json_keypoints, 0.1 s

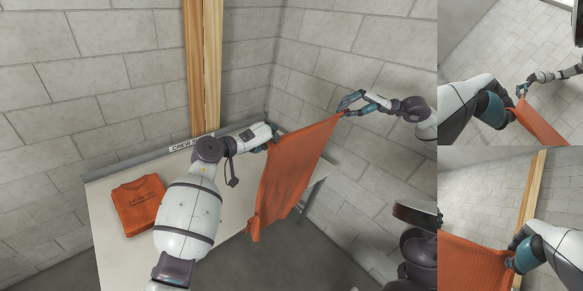R 600 -307 598, 52 58 -63, 67 18 72, 0, tips 21 49 153, 29 67 155, 6 64 153. L 600 118 597, 16 -80 -58, 20 61 -77, 0, tips 24 -50 152, 29 -70 155, 6 -64 153. Base. Camera 237 571 1004, 66 -44 -61, -54 -84 2
{"right": {"points": [537.6, -376.6, 674.0, 593.0, -309.3, 591.0, 606.5, -305.7, 605.3], "thumb": [21.2, 49.1, 152.8], "index": [29.2, 67.3, 154.7], "middle": [5.6, 64.0, 153.3]}, "left": {"points": [580.0, 213.2, 667.0, 601.5, 123.7, 589.4, 597.5, 111.6, 604.8], "thumb": [24.3, -50.3, 152.0], "index": [29.1, -70.2, 155.5], "middle": [6.4, -64.4, 152.8]}, "base": [0.0, 0.0, 0.000]}

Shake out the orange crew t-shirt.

{"right": {"points": [541.9, -375.4, 642.5, 593.1, -309.4, 555.7, 607.3, -305.6, 569.3], "thumb": [24.3, 73.0, 142.8], "index": [28.8, 50.3, 147.7], "middle": [5.9, 57.5, 150.3]}, "left": {"points": [579.2, 211.5, 633.1, 601.7, 124.2, 553.2, 597.6, 111.7, 568.2], "thumb": [24.5, -69.9, 143.7], "index": [28.9, -50.7, 147.5], "middle": [6.8, -60.1, 151.1]}}
